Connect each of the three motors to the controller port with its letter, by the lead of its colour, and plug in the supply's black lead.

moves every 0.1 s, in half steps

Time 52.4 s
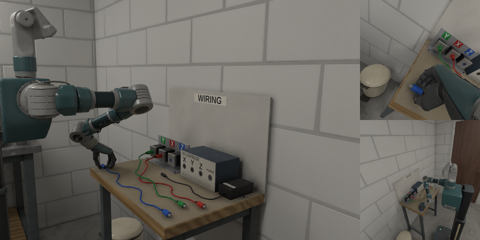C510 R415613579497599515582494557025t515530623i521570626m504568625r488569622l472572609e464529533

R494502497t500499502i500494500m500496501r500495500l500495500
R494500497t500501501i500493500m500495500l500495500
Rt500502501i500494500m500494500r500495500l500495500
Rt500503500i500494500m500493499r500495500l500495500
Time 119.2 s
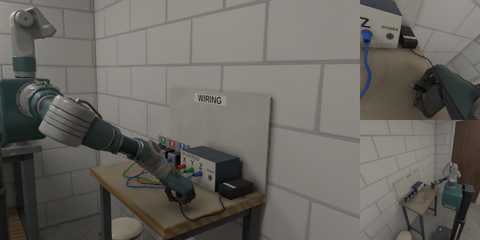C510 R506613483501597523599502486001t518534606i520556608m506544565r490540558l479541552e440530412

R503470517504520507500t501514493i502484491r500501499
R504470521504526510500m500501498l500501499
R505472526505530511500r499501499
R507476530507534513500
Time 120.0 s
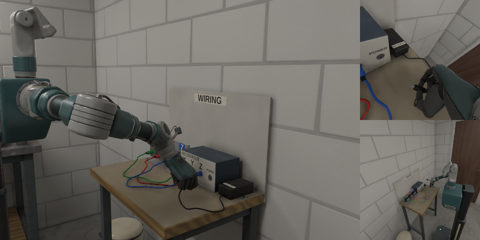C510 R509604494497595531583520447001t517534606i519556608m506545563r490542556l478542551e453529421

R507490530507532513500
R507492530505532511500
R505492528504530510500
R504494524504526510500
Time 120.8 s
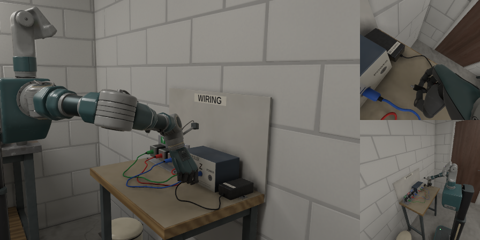C510 R511602503496592538555534424001t517534606i519556608m506545563r490542556l478542551e463527433

R497498503t503514492r500501500
hold
hold
hold
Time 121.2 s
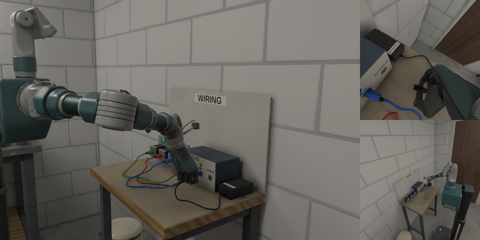C510 R511602504497592539554534423001t517534606i519556608m506545563r490543556l478542551e463527433

hold
hold
R496496499
hold
R497498500
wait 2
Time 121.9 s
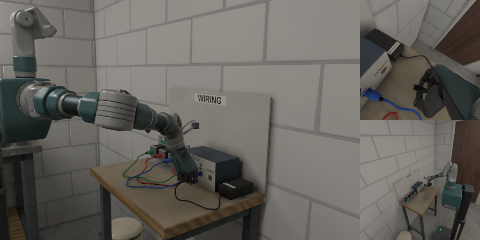C510 R511601504497592539554534423001t517534606i519556608m506545563r490543556l478542551e463527433

R503502506499504501500
R512508513497510506500
R528514523496516510500
R539518532496518510500
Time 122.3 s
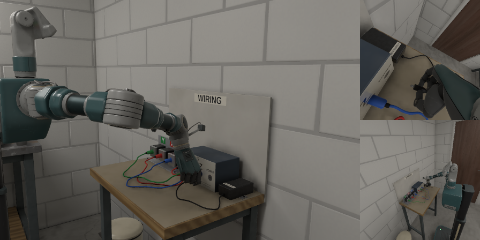C510 R516604507495593537546535418001t517534606i519556608m506545563r490543556l478542551e467527439

R545516535497514508500
R543510533499508504500
R538502528
R528500520
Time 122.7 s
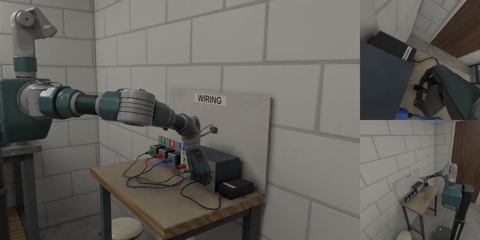C510 R525606514494593536541536416001t517534606i519556608m506545563r490543556l478542551e473527450

R517500514
R511498512
R507496507
R506498506500502500500
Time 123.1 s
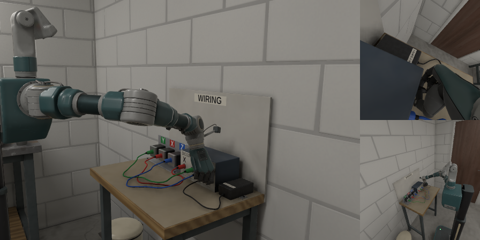C510 R528606516494593536541535416001t517534606i519556608m506545563r490543556l478542551e474527454

R503498506
R503498506500502500500
R503498503500502500500t504516492i503483488
R500498503500502500500t504519489i504480485
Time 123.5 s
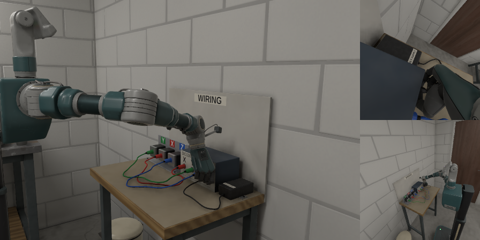C510 R528606516494593536539536415001t517534606i519555608m506545563r490543556l478542551e475528456

R500498503t505522487i505478483
Rt505524484i506476480
Rt506528481i507474477
R501498504500502500500t506529479i507473475
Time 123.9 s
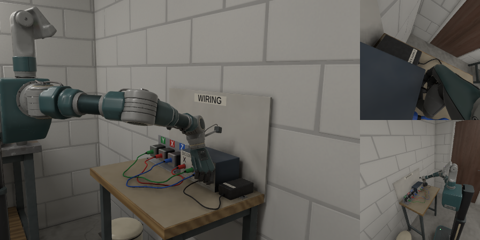C510 R528606516494593536539536415000t517535605i519555608m506545562r490543556l478542551e475528456

R503498506499504501500
R506496509499504501500
R507496510501506501500t507528480
R508496511501506501500
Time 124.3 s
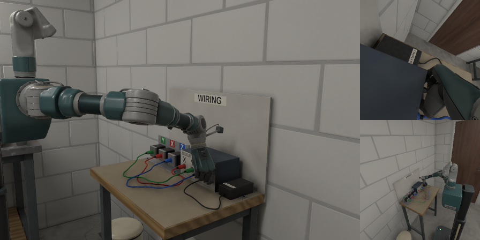C510 R529606517494593536535536413000t516536605i519556608m506545562r490543556l478542551e476528458

R510496513500506503500
R511496514
R512496516500504500500
R512496516500504500500t507527480
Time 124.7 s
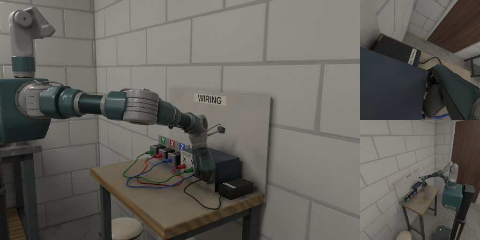C510 R529606518495593536531536412000t515537605i519557608m506545562r490543556l478542551e476528460

hold
R508498511
hold
hold
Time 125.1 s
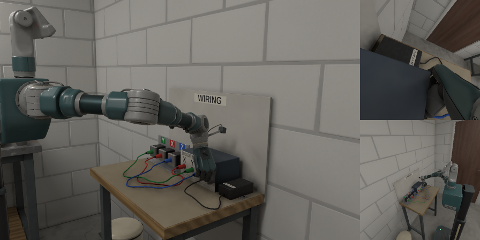C510 R530606518495593536530536412000t514538604i518558608m506545562r490543556l478542551e477528461

R503496509501498499500
R500496503501494499500
R494498497500490497500
R489498491500486494500
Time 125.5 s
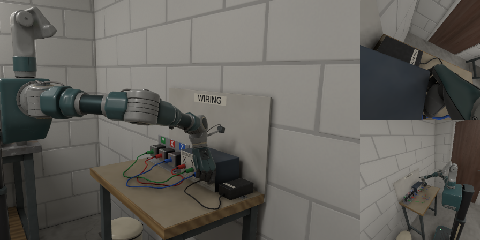C510 R530606518495593536535536413000t515538604i519558608m506545562r490543556l478542551e476528459

R489498491
hold
hold
R494496500499502501500t504521487i505476483
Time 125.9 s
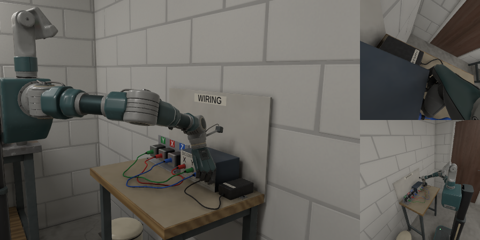C510 R530606518495593536538536415000t517537605i519558608m506545562r490543556l478542551e476528457

R497496503500504503500t501508496i501490496
Rt500499500i500499500e504482518
R496496499500502500500i500501500
R494482491t500499499i500502499
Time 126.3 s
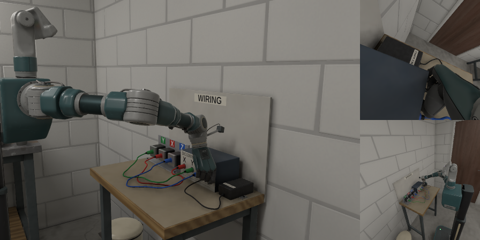C510 R530606517494593536536536414002t516535606i518560609m506545562r490543556l478542551e476528458

R492462480t500498499i500502499
R482444467499498499500t501494501i500505499m500499502r500499501l500499501
R470440457496494496500t500489502i499510499m500499506r500500503l500500503e478464452
R451440450493490493500t500486502i498514500r500499504l500499503
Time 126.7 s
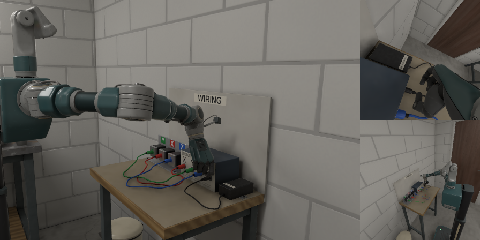C510 R525595510495594534539533414013t516527606i518567608m506544566r490542558l478541553e473524450

R439442445489486491500t498484504i497516503m500500506r500499503l501497504
R433446442487484490500t498483511i498517512m500500506r500497504l501498505
R433450445489484491500t499484516i499518517r500498504l500500503
R440458452490486493500t501481514i500515513m500500504l500501503
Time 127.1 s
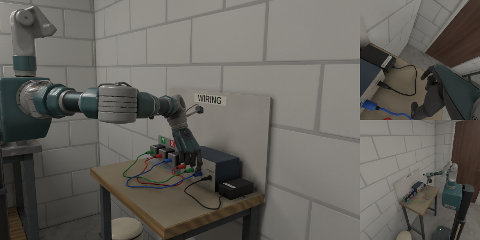C510 R512584497499596527551524417046t515507620i515590623m506544573r490540563l478540557e464523434

R450464459490488493500t501481507i500516505r500500502l500500502
R461472471493492493500t501484500i500513499r500500502
R471480478496494496500t499491498r500500502
R485488490
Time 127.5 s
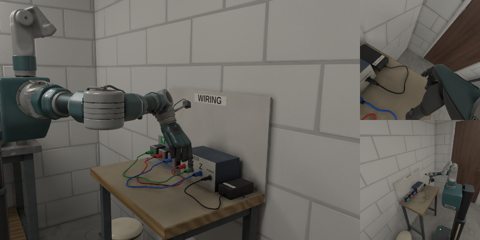C510 R505579491502597523557518419070t515489623i515603625m506544574r490540565l478539559e457525426

hold
Rt500499500
R497500500
hold
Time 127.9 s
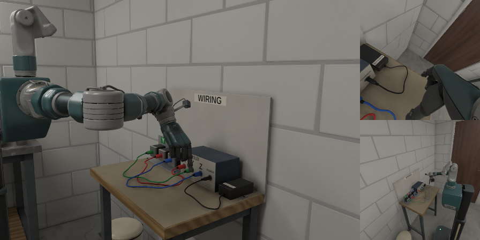C510 R505579491501597523557518419071t515487623i515602625m506544574r490540566l478539559e457525425

hold
hold
hold
hold
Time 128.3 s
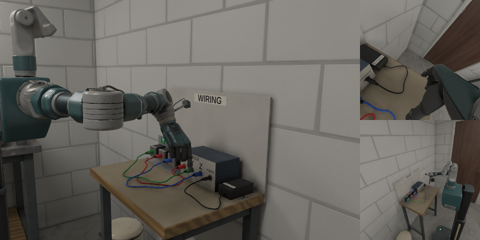C510 R505579491501597523557518419071t515488623i515602625m506544574r490540566l478539559e457525425

hold
hold
hold
hold
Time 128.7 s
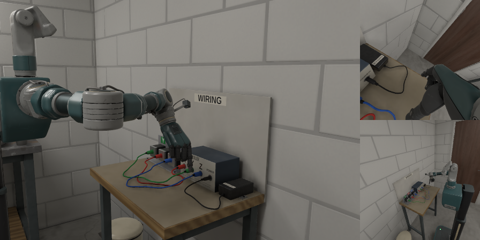C510 R505579491501597523557518419071t515488623i515602625m506544574r490540566l478539559e457525425

done
